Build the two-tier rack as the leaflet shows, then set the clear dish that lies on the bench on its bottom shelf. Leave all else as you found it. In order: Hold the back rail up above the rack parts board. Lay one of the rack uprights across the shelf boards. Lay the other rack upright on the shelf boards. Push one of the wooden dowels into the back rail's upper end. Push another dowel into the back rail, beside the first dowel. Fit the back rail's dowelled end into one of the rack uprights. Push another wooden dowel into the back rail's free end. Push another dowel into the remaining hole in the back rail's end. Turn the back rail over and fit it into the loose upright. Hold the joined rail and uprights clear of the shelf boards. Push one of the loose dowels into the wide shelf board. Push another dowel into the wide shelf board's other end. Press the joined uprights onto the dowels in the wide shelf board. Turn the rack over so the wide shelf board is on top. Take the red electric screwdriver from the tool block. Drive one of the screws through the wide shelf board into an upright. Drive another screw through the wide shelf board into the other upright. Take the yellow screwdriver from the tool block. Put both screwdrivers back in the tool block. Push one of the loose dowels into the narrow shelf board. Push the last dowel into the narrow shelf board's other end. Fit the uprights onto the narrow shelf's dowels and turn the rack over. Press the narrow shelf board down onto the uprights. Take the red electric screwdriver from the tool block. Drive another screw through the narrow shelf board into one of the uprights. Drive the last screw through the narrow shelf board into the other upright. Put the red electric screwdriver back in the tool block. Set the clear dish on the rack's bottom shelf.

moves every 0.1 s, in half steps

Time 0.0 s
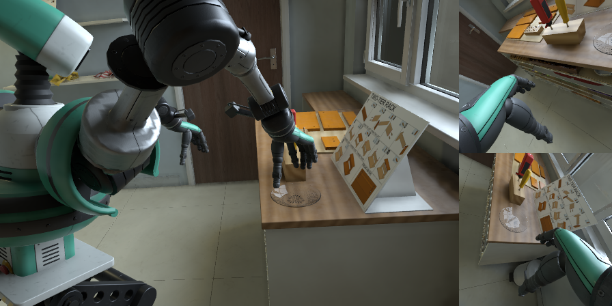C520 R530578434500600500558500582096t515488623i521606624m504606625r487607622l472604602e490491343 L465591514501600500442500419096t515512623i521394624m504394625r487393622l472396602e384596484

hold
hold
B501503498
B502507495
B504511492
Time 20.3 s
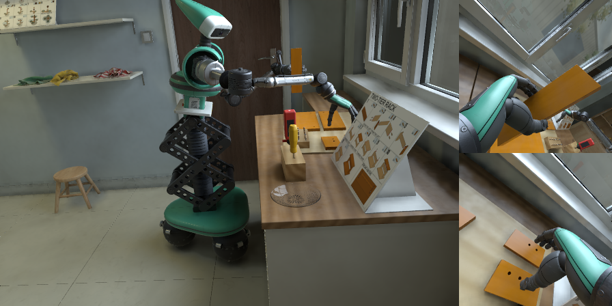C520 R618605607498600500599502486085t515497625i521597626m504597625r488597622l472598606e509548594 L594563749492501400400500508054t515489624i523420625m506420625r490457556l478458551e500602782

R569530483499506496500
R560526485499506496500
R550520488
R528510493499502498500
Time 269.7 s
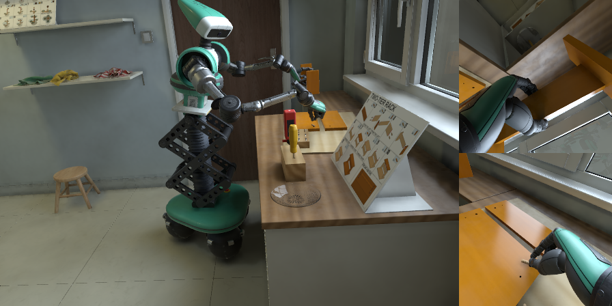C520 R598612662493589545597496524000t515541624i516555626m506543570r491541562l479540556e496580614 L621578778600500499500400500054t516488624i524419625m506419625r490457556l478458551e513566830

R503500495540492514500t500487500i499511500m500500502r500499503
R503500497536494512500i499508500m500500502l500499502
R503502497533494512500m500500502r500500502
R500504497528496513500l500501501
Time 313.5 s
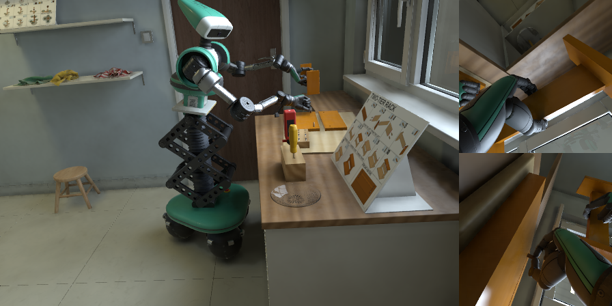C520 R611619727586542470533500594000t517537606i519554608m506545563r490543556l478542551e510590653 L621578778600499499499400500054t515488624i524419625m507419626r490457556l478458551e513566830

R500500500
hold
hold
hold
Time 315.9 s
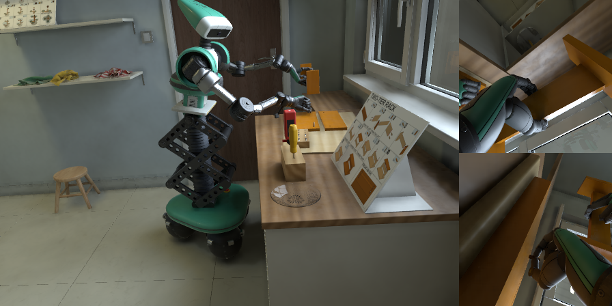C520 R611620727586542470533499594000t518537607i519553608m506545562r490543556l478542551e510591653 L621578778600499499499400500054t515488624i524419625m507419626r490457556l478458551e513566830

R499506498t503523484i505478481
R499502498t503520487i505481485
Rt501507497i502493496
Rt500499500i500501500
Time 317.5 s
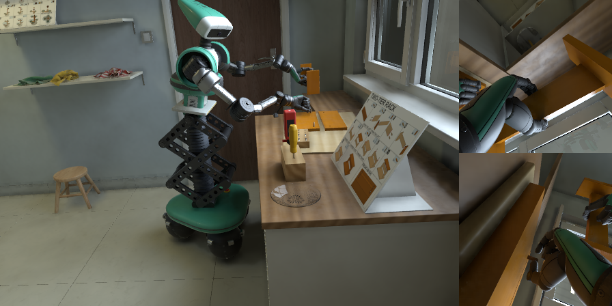C520 R609618728586542470533500594008t518531606i518564608m506543574r490540564l479539559e510591652 L621578778600499499499400500054t515488624i524419625m507419626r490457556l478458551e513566830

R484464505r500500502
R484470505
R488482502
R496492501
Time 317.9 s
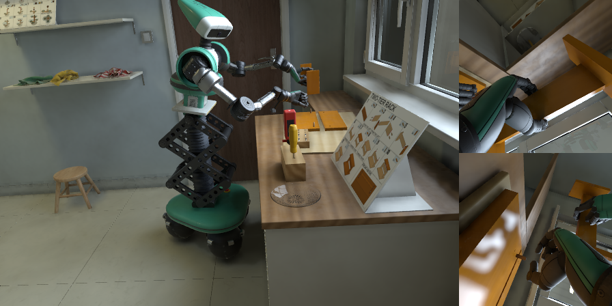C520 R606612729586542470533500594008t518531606i518564608m506543574r490540566l478539560e510590650 L621578778600499499499400500054t515488624i524419625m507419626r490457556l478458551e513566830

hold
hold
R493474501
R485448497503502500500
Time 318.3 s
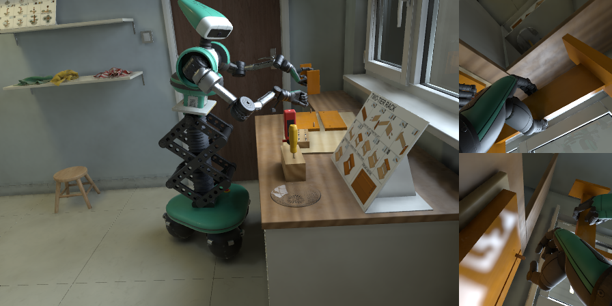C520 R606610729586542470533500594008t518531607i518564608m506543574r490540566l478539560e511589650 L621578778600500499500400500054t515488624i524419625m507419626r490457556l478458551e513566830

R477432478511504504500
R471432454520504509500
R469432433528506513500
R466432419534508516500
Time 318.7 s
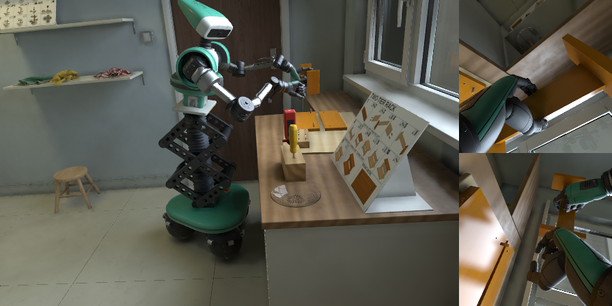C520 R600597721582551474536489593008t518531606i518564608m506543574r490540566l478539560e509588640 L621578778600499499499400500054t515488624i524419625m507419626r490457556l478458551e513566830

R464430411535510518500
R463428409536510520500 L496498495
R463428409538510518500e463476422 L492500473
R462430408538510518500 L487502446500502500500
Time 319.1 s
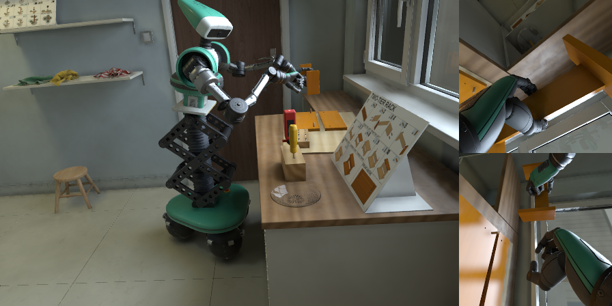C520 R592583703573567485544470585008t518531606i518564608m506543574r490540566l478539560e501585624 L620579776600499499499400500054t515488624i524419625m507419626r490457556l478458551e513566829

R462430408536510520500 L483504424498504501500
R462430408536510520500 L480504411
R463432409537510517500 L475506399500502503500
R472440414537510517500 L473506390500504503500
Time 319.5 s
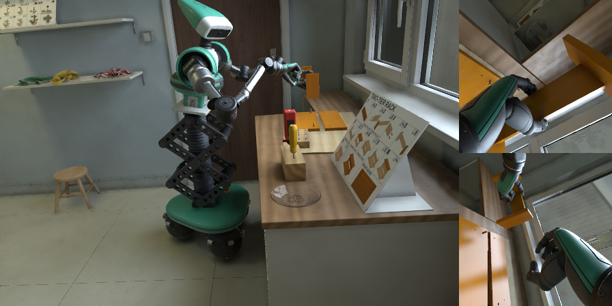C520 R583569684563577500554456571008t518531607i518564608m506543574r490540566l478539560e490578609 L616580757600501497501400500054t515488624i524419625m507419626r490457556l478458551e520573820

R520470432534510516500 L473508386498504501500
R569502452530508515500 L474508385498504501500
R591518463527506514500 L475510386498504501500
R588520465526506513500 L475508389498506501500
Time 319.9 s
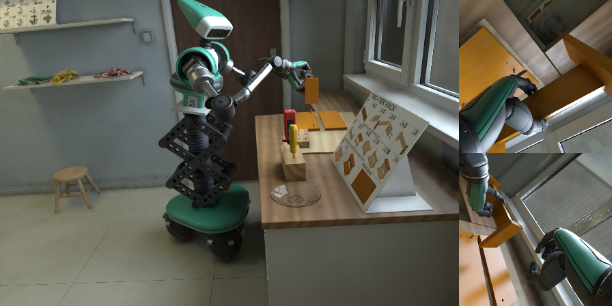C520 R593567674555583515564448557008t518531607i518564608m506543574r490540566l478539560e490576608 L610582733600502494502400501054t515488624i524419625m507419626r490457556l478458551e528580804

R577518469523508510500 L473506393
R570516472520506509500 L474506400500504503500
R564514474519506508500 L477504411500504503500
R555512479515506506500 L480506418498504501500
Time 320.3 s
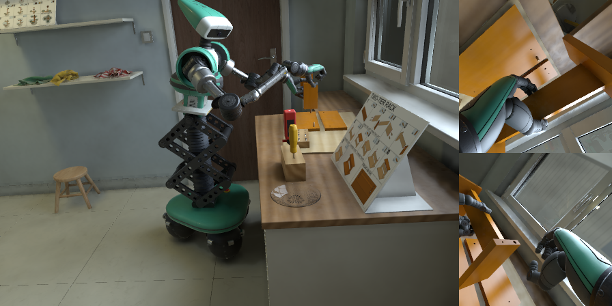C520 R608571668549583526570445546008t518531607i518564608m506543574r490540566l478539560e498577613 L605584712600503491503400501054t515488624i524419625m507419626r490457556l478458551e534582788

R534508488510504502500 L482506427498504501500e505510439
L481510435
R499498498 L486518450
L490526465500502500500
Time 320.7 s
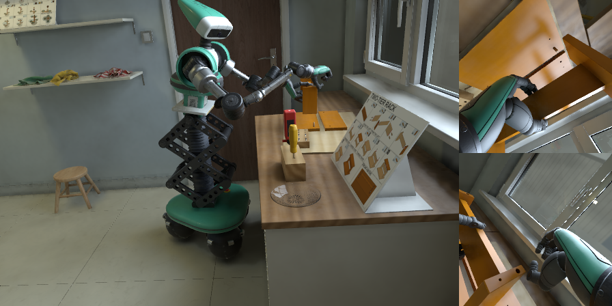C520 R613572666548583529571444542008t518531607i518564608m506543574r490540566l478539560e500577615 L602587698599503489503400501054t515488624i524419625m507419626r490457556l478458551e534584776

L495530484
L496530495
L498518501
hold
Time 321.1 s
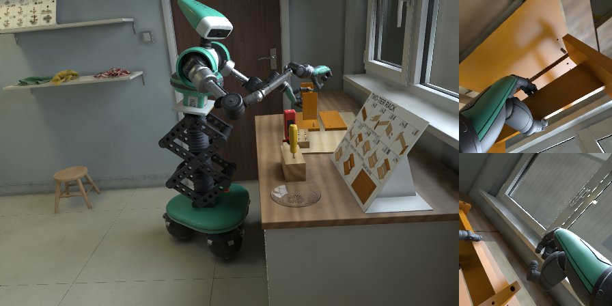C520 R613572666548583529571444542008t518531607i518564608m506543574r490540566l478539560e500577615 L601593696599503489503400501054t515488624i524419625m507419626r490457556l478458551e533586775

hold
hold
Rt512506502i500505503m500501503r500500501
Rt534522499i497535510m498511532r500500517l500500504
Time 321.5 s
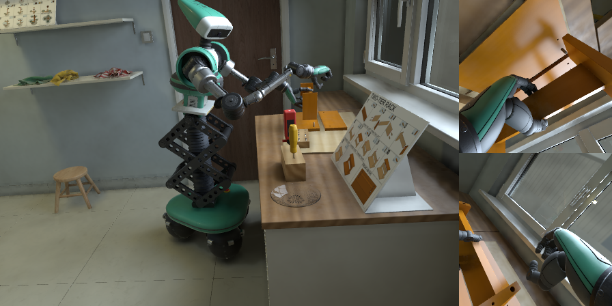C520 R613572666548583529571444542008t521532607i517565609m506543575r490540566l478539560e500577615 L601593695599503488503400502054t515488624i524419625m507419626r490457556l478458551e533586775

Rt544540489i504564500m496554551r497527548l496508530
Rt534551475i508563487m498598527r493579545l487543543
Rt507552468m500595492r493597513l479576522
Rt491536475i506513490m502554476r496573482l486572494
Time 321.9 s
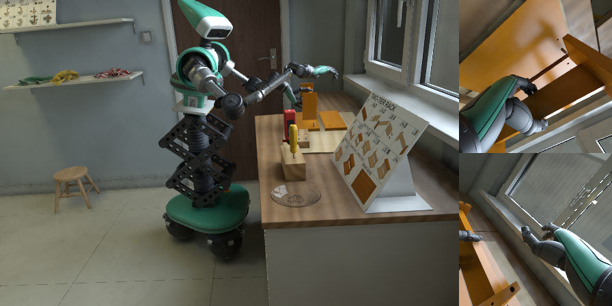C520 R613572666548583529571444542034t570587585i523635604m503636617r483613619l463581605e500577615 L601593696599503488503400502054t515488624i524419625m507419626r490457556l478458551e533586775

Rt487517488i503507494m501516486l496536485
Rt491504500m500504495r500510490l501512489
Rt496501502i501504496 L500498500
Rm500501499l500504496 L500502497
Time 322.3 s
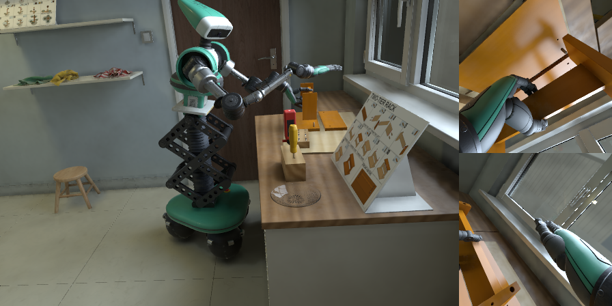C520 R613572666548583529571444542030t556603575i526642598m504653602r482644598l460621587e500577615 L601593696599503488503400502054t515488624i524419625m507419626r490457556l478458551e533586775

L502506493500502500500
Rt500500499 L501506492
Rt501500499 L501506494
Rt500500499 L500504497
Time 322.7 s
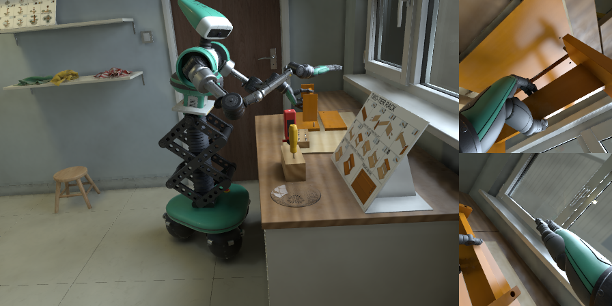C520 R613572666548583529571444542030t555604575i527643597m504654602r482645597l460623585e500577615 L602594694599503488503400501054t515488624i524419625m507419626r490457556l478458551e533586774

hold
hold
hold
hold
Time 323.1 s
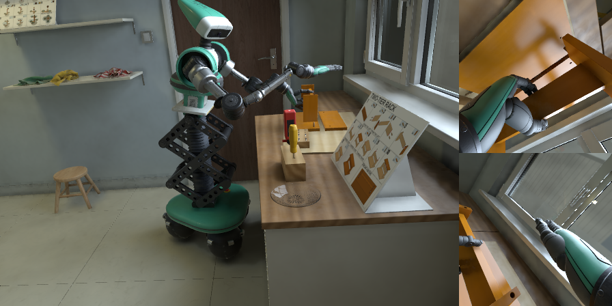C520 R613572666548583529571444542030t555604574i527643597m504654602r482645597l460623585e500577615 L602595694599503487503400502054t515488624i524419625m507419626r490457556l478458551e533586774

hold
L498498501
hold
hold
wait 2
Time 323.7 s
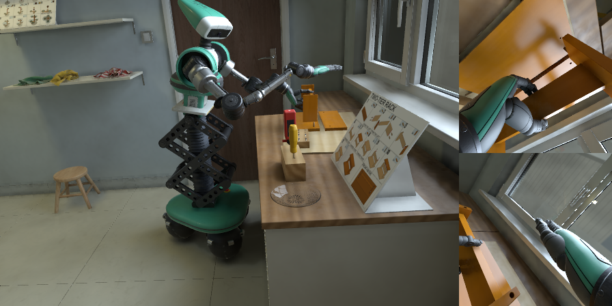C520 R613572666548583529571444542030t555604574i527643597m504654602r482645597l460623585e500577615 L602595694599503487503400502054t515488624i524419625m507419626r490457556l478458551e533586774

L499496498499500498500
L499498498
hold
L500500500
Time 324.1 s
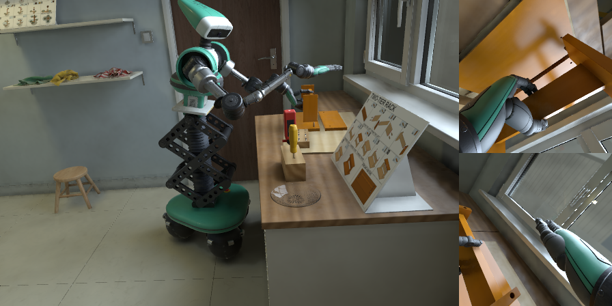C520 R613572666548583529571444542030t555604574i527643597m504654602r482645597l460623585e500577615 L602595694599502487503400502054t515488624i524419625m507419626r490457556l478458551e533586774

L500500500
L498502501
L497502500
hold
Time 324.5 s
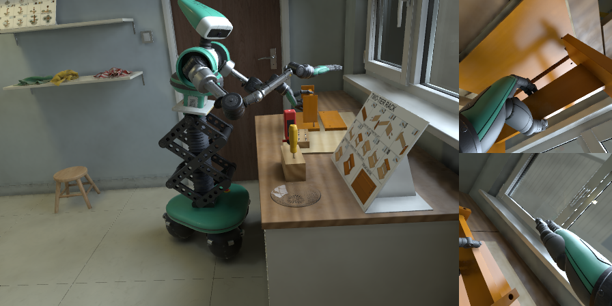C520 R613572666548583529571444542030t555604574i527643597m504654602r482645597l460623585e500577615 L601596694599502487503400502054t515488624i524419625m507419626r490457556l478458551e532586774

L500502500
L500504500
L498504501
L498504501
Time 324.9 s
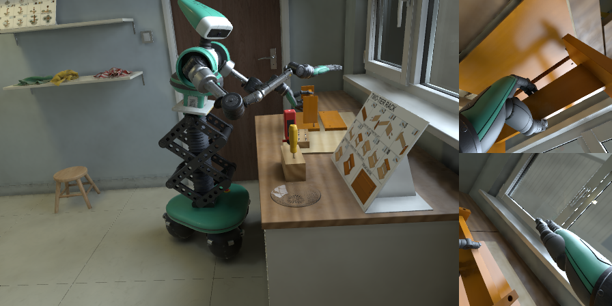C520 R613572666548583529571444542030t555604574i527643597m504654602r482645597l460623585e500577615 L601597694599502487503400502054t515489624i524420625m507419626r490457556l478458551e532587774

L500506500
L500506500
Lt502469494i499515498
hold
hold
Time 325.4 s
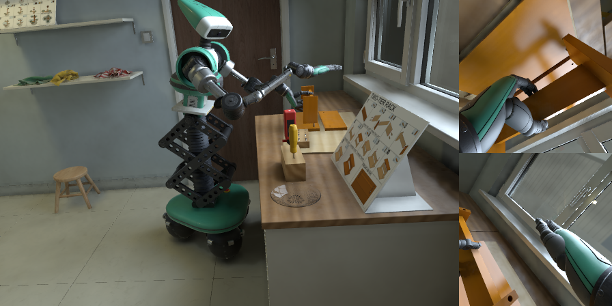C520 R613572666548583529571444542030t555604574i527643597m504654602r482645597l460623585e500577615 L601597694599502487502400502054t515490624i524421625m507421625r490457556l478458551e532587775

R502528499
R502558499
R502576499
R503574497498500501500
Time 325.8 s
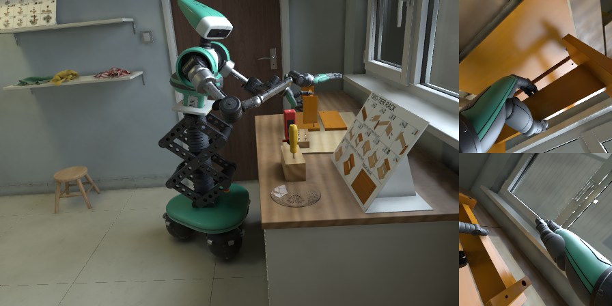C520 R613584666548583528571444542030t555604574i527643597m504654602r482645597l460623585e497581616 L601597694599502487502400502054t515490624i524421625m507421625r490457556l478458551e532587775

R504568499
R503558500
R500548500
R500542500
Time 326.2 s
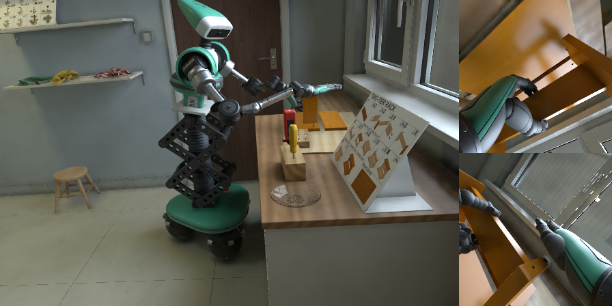C520 R613595666548583528571444543030t555604574i527643597m504654602r482645597l460623585e495584618 L601597694599502487502400502054t515490624i524421625m507421625r490457556l478458551e532587775

R500530500 L500500500
R500522500 L500498500500500500500t502476497i499510499m499511497
R500514500t503499500 Lt501492500i500504500m500504500
R500512500 Lt500501500i500500499m500501500
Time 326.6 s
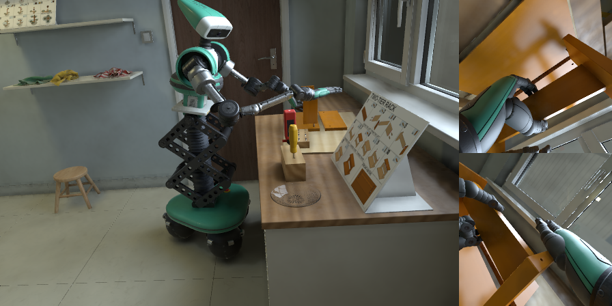C520 R613598666548583528572445543030t556603574i527643597m504654602r482645597l460623585e494585618 L601597694599502487502400502056t514490624i524419625m507419626r490457556l478458551e532587774

Lt500502500i500499500m501500500
Lt500502500i500499500m500499500
Rt500501500 L500498500t501503499i500499500m500499499
Lt501505500i500496500m500495500r500501501l500501501
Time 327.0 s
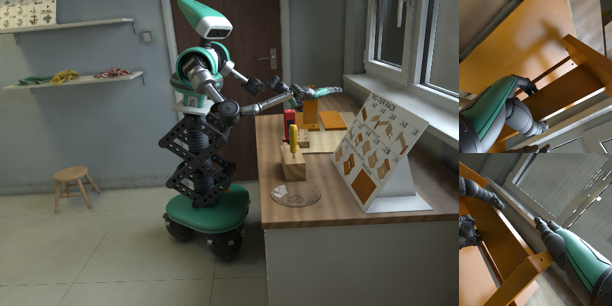C520 R613598666547584528572445543030t558603574i527643597m504654602r482645597l460623585e495585618 L601597694599502487502400502061t515493624i524417625m507416626r490457556l478458551e532587774

Rt498501500 Lt500508500i500489500m500489499r500500503l501502504
Lt500511500i500485500m499485499r500501504l500501503
Lm499489500r501503505l501502505
Lm500495500r500502504l500500503
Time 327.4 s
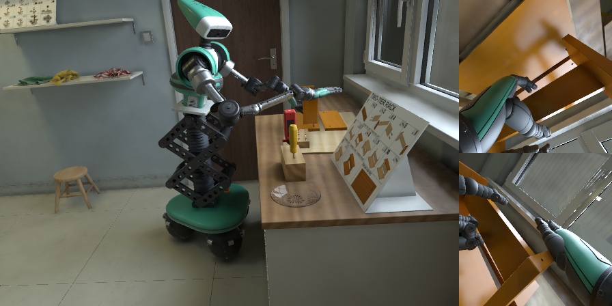C520 R613598666547584528572445543030t556604574i527643597m504654602r482645597l460623585e495585618 L601597694599502488502400502088t515504624i524402625m506401625r490460561l478460556e532587775

Lr500502503l500500503
Lr500500502l500500502
Rt499500501 Lr500500502
Lr500500502
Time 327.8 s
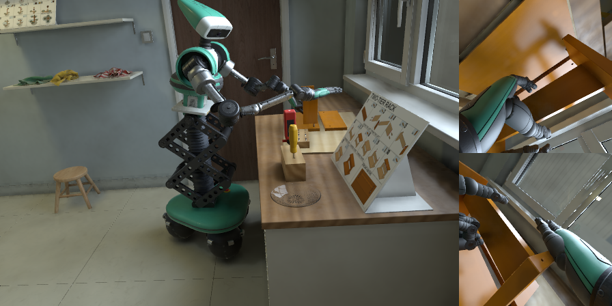C520 R613598666547584528572445543030t556604574i527643597m504654602r482645597l460623585e495585618 L601597694599502488502400502089t515505624i524401625m507401625r490460564l478460558e532587775

Rt500500501 Lr500500502l501500501
Rt501500500
Lr500499501l501501501
L497500500
L480500503
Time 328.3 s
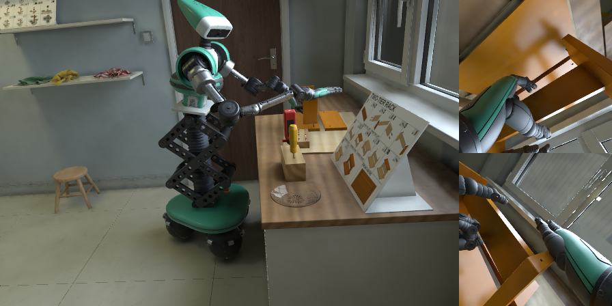C520 R613598666547583528572445543030t556604574i527643597m504654602r482645597l460623585e495585618 L601597694599502487502400502089t515505624i524401625m507401625r490460566l479461560e532587775

Rt499500500 L459500507498500501500
L442496514498494507500
L437490520496484514500
L447480530494470525500
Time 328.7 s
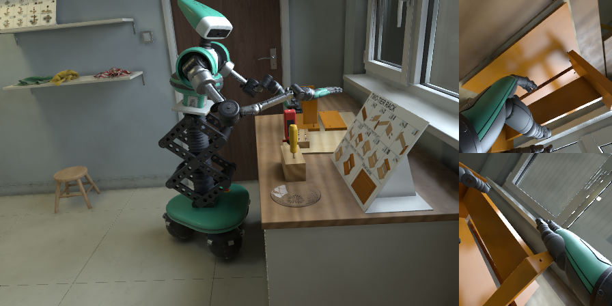C520 R613598666547583528572445543029t554604574i527643597m504654602r482645597l460623585e495585618 L590596697599507492507400504089t515505624i524401625m507401625r490460566l479461560e530589776

Rt499500500 L462472539492462532500
L474472534493464529500
Rt501500500 L481478528493472523500e510490477
L488480523495476519500e521476491
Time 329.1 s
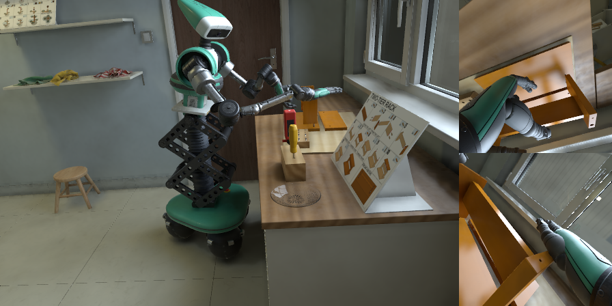C520 R613598666547584528572445543029t553604574i527643597m504654602r482645597l460623585e495585618 L583591705595527514525404513089t515505624i524401625m507401625r490460566l479461560e530589771

L489478519494476518500e558426520
Rt501500500 L485474530493468526500e582378544
L481468546490458536500e573364549
L477462554488452543500e548382544
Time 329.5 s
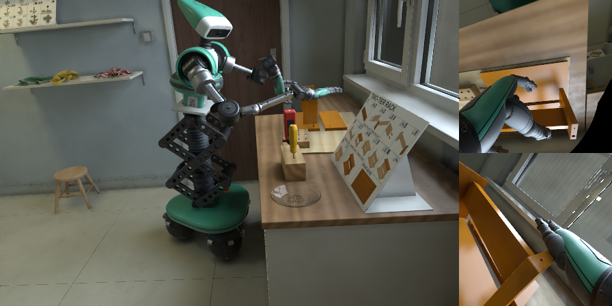C520 R613598666547583528572445543029t555604574i527643597m504654602r482645597l460623585e495585618 L579587712584544533538411524089t515505624i524401625m507401625r490460566l479461560e543568777

Rt502499500 L476460553487450544500e527406540
L480460552485450543500e513434538
Rt501499501 L486462550483450539500e504454540
L507470538474452531500e498458548
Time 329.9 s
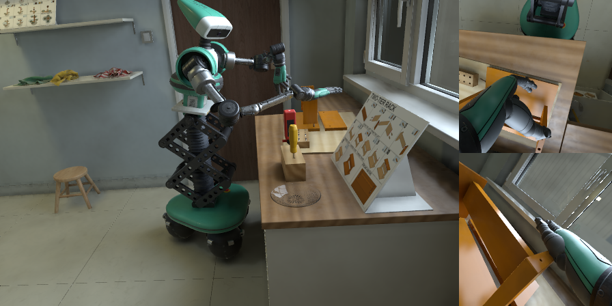C520 R613598666547583528572445543030t556604574i527643597m504654602r482645597l460623585e495585618 L573580724551569551549427548089t515505624i524401625m507401625r490460566l479461560e547553786

L532476521462452520500e494454556
Rt499500500 L552482507453454509500e488462558
L560486501452456500500e485488551
L564488497451458496500
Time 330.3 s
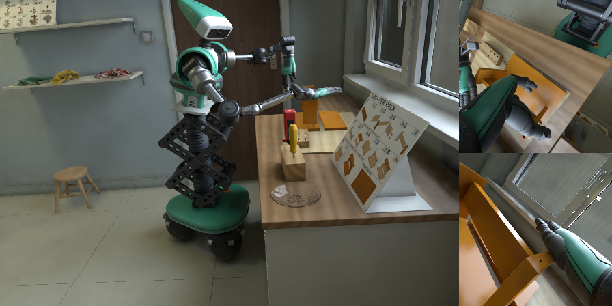C520 R613598666547583528572445543030t555604575i527643597m504654602r482645597l460623585e495585618 L581576726528587540533452581089t515505624i524401625m507401625r490460566l479461560e545546796

L564490497448458496500
Rt499501500 L563490498448458496500e479536535
L564492500451460496500
Rt501500500 L563494498451460496500
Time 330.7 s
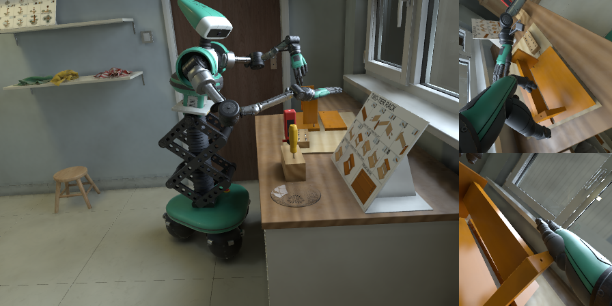C520 R613598666547583528572445543029t554604575i527643597m504654602r482645597l460623585e495585618 L594574724521597514505485599089t515505624i524401625m507401625r490460566l479461560e541552803

L563494498449458495500
Rt502499500 L561494500451458493500
Rt502499500 L558494499452460495500
Rt501500500 L556494499453462496500
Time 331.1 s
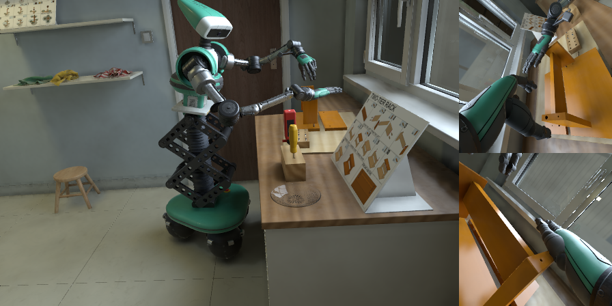C520 R613598666547583528572445543030t556604574i527643597m504654602r482645597l460623585e494585618 L606572722523596486475520595089t515505624i524401625m507401625r490460566l479461560e537559809

L553496499458464495500
L547498498461466496500
Rt501500500 L542498497463470496500
Rt499501500 L536498497469474497500e488518504
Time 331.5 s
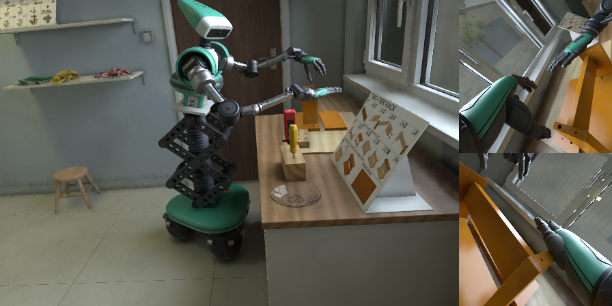C520 R613598666547583528572445543030t557604574i527643597m504654602r482645597l460623585e494585618 L616571721531588465454546576089t515505624i524401625m507401625r490460566l479461560e533565811

L533498496473476496500
Rt501500500 L522500498482484497500
Rt499500500 L509502498492492499500
Rt498501500
